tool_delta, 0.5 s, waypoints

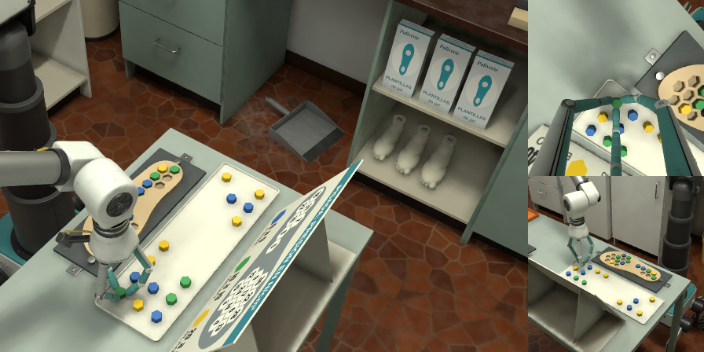R -173 1123 711, 0 100 0, 37 0 93, 16, tips 0 -13 199, 13 8 199, -13 8 199. Camera 1143, 7 74 67, 100 -9 0

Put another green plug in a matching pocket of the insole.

R506505481501501501484t500508498i491494497m510495496
